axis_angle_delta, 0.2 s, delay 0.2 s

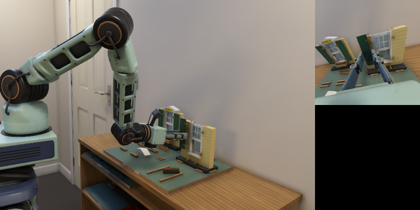R 574 -108 133, 97 14 -20, 14 -99 0, 29. Base. Camera -89 -935 451, 55 82 -18, 83 -55 3

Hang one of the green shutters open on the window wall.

position: 0.2 0.1 0.0; rotation: 0.07 0.97 0.24 0.2; gripper: 2.3
base: 0.0 0.0 0.0
